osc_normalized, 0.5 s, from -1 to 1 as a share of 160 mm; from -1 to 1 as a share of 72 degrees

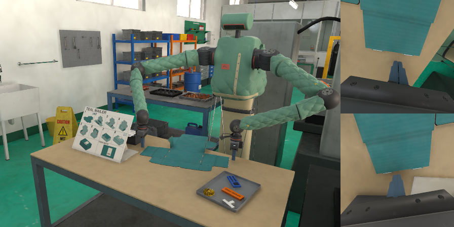R 715 -398 28, 0 0 -100, 95 32 0, 0. L 564 189 28, 0 0 -100, -98 -18 0, 0. Base. Camera 2020 574 745, -83 -48 -29, -51 86 2

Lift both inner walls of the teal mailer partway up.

[0.073, 0.006, -0.115, 0.000, 0.000, 0.000, 1.00, 0.067, -0.047, -0.113, 0.000, 0.000, 0.000, 0.91, 0.000, 0.000, 0.000]
